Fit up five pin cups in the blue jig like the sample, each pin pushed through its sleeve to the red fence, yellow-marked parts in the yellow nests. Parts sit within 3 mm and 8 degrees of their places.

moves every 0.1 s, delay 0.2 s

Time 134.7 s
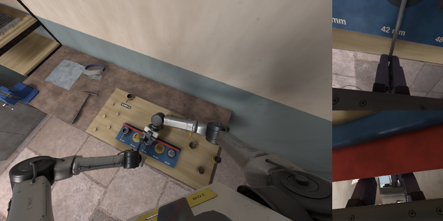C568 R468689270456557431584500446041e565646278 L459694247500600500591500458004e386612236 E481569

hold
hold
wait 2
L502500505
L505500510
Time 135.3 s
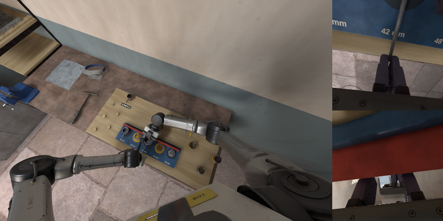C568 R468689270456557431584500446041e565646278 L459694248500600500591500458004e387612236 E481569

L506500513
L506500513
L506500513
L506500513
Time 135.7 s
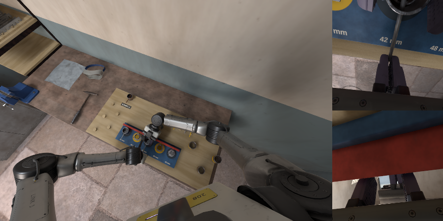C568 R468689270456557431584500446041e565646278 L461694252500600500591500458004e389612239 E481569

L505500513
L505500511
L504500509
L503500507
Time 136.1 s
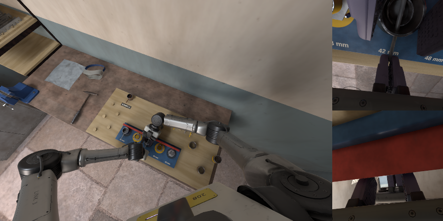C568 R468689270456557431584500446041e565646278 L463694257500600500591500458004e391613242 E481569

L502500505
hold
R500502499
hold
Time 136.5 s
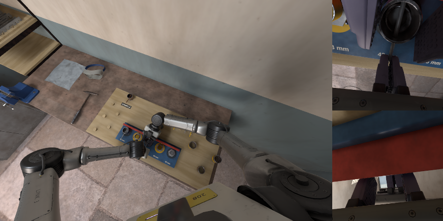C568 R468689270456557431584500446041e565645278 L464694257499600499591500458004e392613243 E481569

R500502499500500500517 L502499505501500499522
hold
hold
hold
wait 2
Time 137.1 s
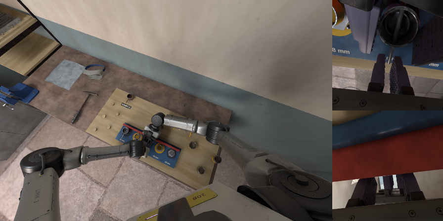C568 R468690270456557431584500446048e565646278 L464694259500600500591500458021e392613243 E481569

hold
hold
R501499502
R504494507
R510487514
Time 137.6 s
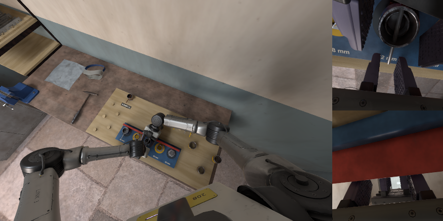C568 R468690270456557431584500446058e565646278 L464694259500600500591500458026e392613243 E481569

R521481515
R533480512501499499500e534490511
R549488501507498496500e548488508
R561498493515498492500 L501499499
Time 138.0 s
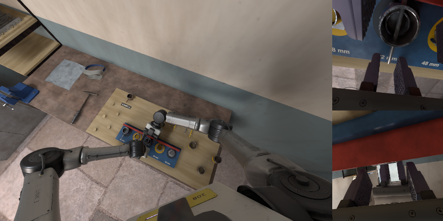C568 R474684275456557431584501446058e574643281 L464694259500600500591500458026e392613243 E481569

R568504488521497488500 L500491497499500501500
R569505489524496486500 L502482497e498490506
R567503491526496486500 L514478510
R567503491526496486500 L531482523
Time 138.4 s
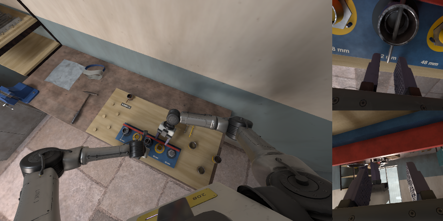C568 R500683272467577446586502449058e598635282 L464692258500600499591500458026e391611244 E481569

R568505491526496485500 L547490533
R565507493525496486500 L554497538e549507537
R554511494522496488500 L555500540e554507535
R542515495517497490500 L555501540e555506529
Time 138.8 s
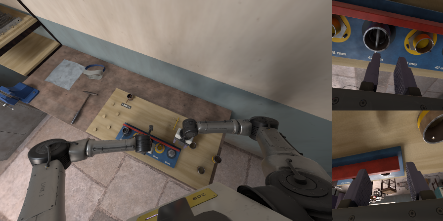C568 R528684268487597478589502455058e617627277 L478686268499600499591500458026e406612256 E481569

R525517497511498493500 L554504538e556507523
R512516499506499496500 L551509537e555507518
R503510500 L542515531501501499500e549509511
L531519523
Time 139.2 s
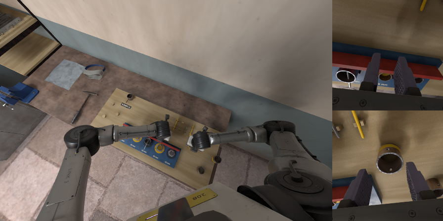C568 R543690267499600499591500459058e623625273 L501687284499600499591500458026e429615267 E481569

L517521512
L507518505
L501512501
hold
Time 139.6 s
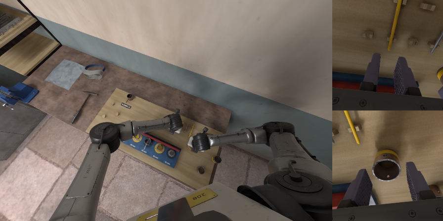C568 R544692267500600500591500459058e623626273 L513694292500600499591499458026e441619267 E481569

hold
hold
R500506501500504500500 L499506499500499500492
R499512502500508500500 L499511499
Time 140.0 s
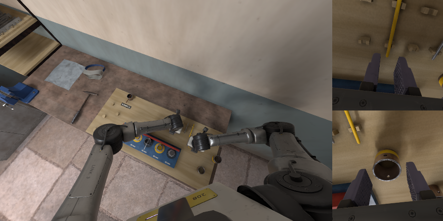C568 R543692267500600500591500459058e623626273 L513696293500600500591500458026e442619267 E481569

R499515501 L499512498
R500512500500502500500 L499509500501500500500
R501507500 L500505501
hold
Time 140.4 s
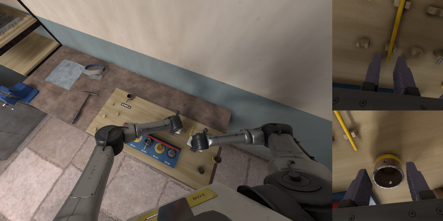C568 R543697267500600500588500452058e622628271 L512700292500600500591500458018e443621265 E481569

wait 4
R500500500500500500460 L500500500500500500482
R499500500500500500460
R499500500500500500460
hold
R501500500500500500460
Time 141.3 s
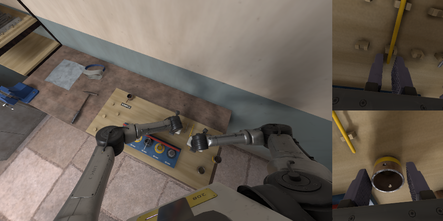C568 R543698267500600500588500452058e621628271 L513701292500600500591500458016e443621265 E481569

R500500501500500500460
R500500500500500500490
R500500500500500500490
R500500500500500500490 L500495500
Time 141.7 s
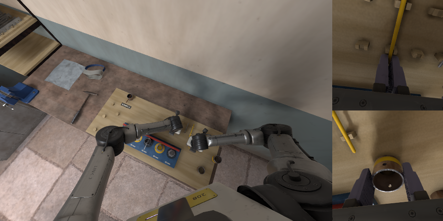C568 R543698267500600500588500452048e621628271 L513701292500600500591500458004e443621265 E481569

L500485499
L495474493
L488467481e473484505
L478470466e464486500
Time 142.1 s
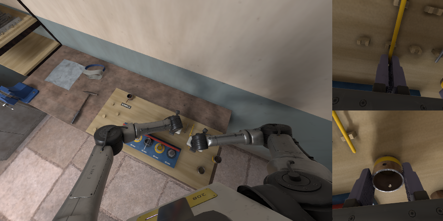C568 R543698267500600500588500452048e621628271 L512695291500600501591500458004e440619266 E481569

L471479452e459493492
R500495499 L467490444e458501484
R500485499 L465497441e459504480
R498471500 L465500441
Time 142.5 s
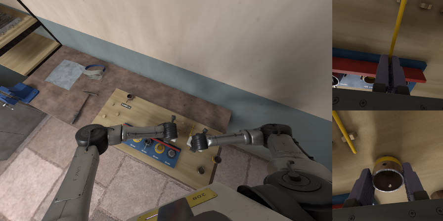C568 R543697267500600500588500452048e622628271 L501686274500600501591500458004e423616264 E481569

R495458501500499500500e501491511 L465501441
R482459500e488500514 L465501441
R463474498500498500500e467518514 L465501441
R447489495500498500500e449531512 L465500442
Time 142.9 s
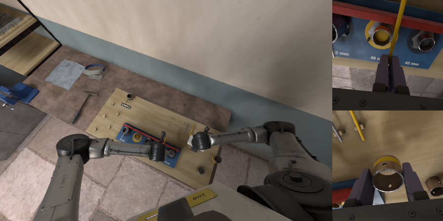C568 R540682267500600500588500453048e621625275 L487685249500600501591500458004e407618253 E481569

R442497495500498500500e442532509 L465500443
R443499496500498500500e440527507 L471504450
R444500496e440523505 L478512461e478509461
R444500496500498500500e441518503 L485517475e485512464
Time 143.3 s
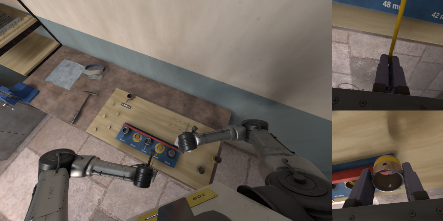C568 R518680265500600500589500455048e598638279 L473686226500600501591500458004e395620238 E481569

R445500496e443514501 L492518487e493509477
R452505497500498500500e451510499 L498514497e500505491
R464513498e465507497 L500507501
R478518498
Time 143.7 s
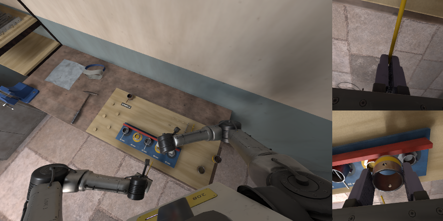C568 R495681264501600500591499457048e575644279 L469693219500600500591500458004e391624228 E481569

R490518498
R497512500
R500505501
R501501501
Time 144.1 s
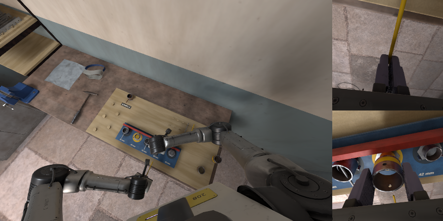C568 R489687263500600500591500458048e569646278 L469693219500600500591500458004e391624228 E481569

hold
hold
R500501500
R500503500
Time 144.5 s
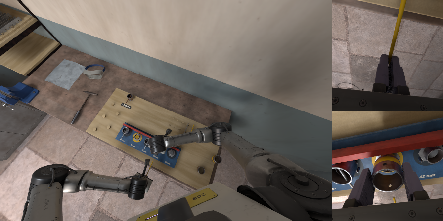C568 R489688263500600500591500458048e570646277 L469693219500600500591500458004e391624228 E481569

R500505500
R500505500
R499505500
R500505500
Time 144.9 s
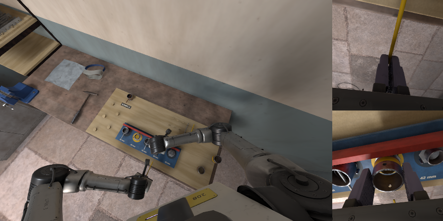C568 R489689263500600500591500458048e570646277 L469693219500600500591500458004e391624228 E481569

R500506500
R500506500
R500506500
R500504500
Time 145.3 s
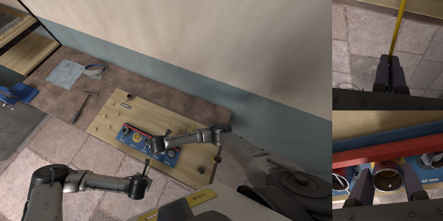C568 R489692263500600500591500458048e570646276 L469693219500600500591500458004e391624228 E481569

hold
R500501500
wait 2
R500500500
hold
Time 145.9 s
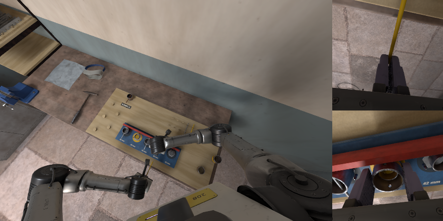C568 R489693263500600500591500458048e570647276 L469693219500600500591500458004e391624228 E481569

hold
hold
R500500500500500500510
R500500500500500500507
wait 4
R500500500499500501500 L501500502
R499499499493500504500 L505500509
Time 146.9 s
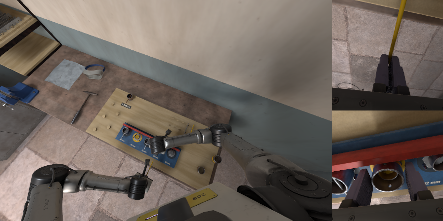C568 R489693263500600500591500458055e570647276 L469693219500600500591500458004e391624228 E481569

R499497498486501507500 L509500518
R500496498478502511500 L512500525
R499495497473502513500 L512500526499500500500
R499494497471502514500 L509500521
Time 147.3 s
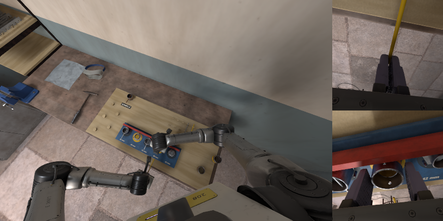C568 R489692262491598482590500457055e575647275 L472693225500600500591500458004e394624232 E481569

R498494498471502515500 L506500515
R498495498472502515500 L503500507
R499496498473502514500
R499496499477502512500
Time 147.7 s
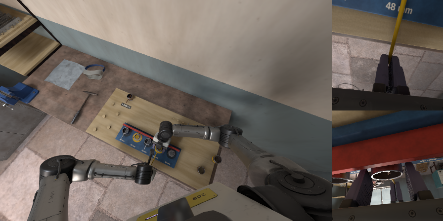C568 R488690262471578445589501454055e582647273 L475693232500600499591500458004e397624237 E481569

R499497499483502509500
R499498499491501505500
hold
hold
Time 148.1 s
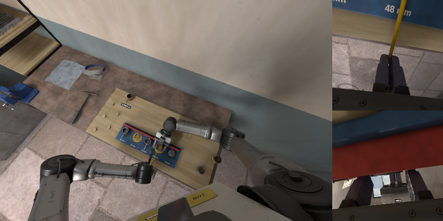C568 R488689261461558428588501452055e583648270 L475693232500600499591500458004e397624237 E481569

R500500500500500500460
R500500500500500500460 L500500501
R500500500500500500460 L501500502501501500500
L502500503
R500500500500500500460 L502500504
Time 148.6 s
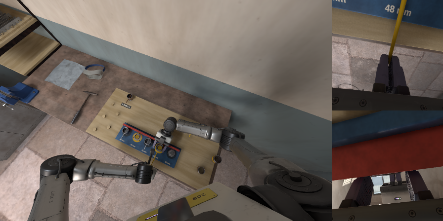C568 R488689261460557428588501452051e583648269 L475693232500600500591500458004e397624237 E481569

R500501500500500500490 L502500505e503498506
R500502500500500500490 L502500505
R500502500500500500490 L502500504
L502500503
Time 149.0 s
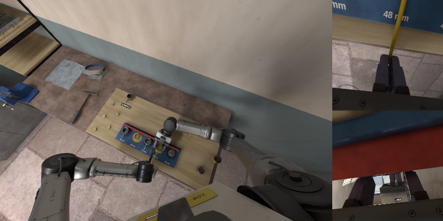C568 R488689261460557428588501452048e583648269 L476693234500600500590500457004e398623239 E481569

L502500504
L501500503500500500500
hold
hold
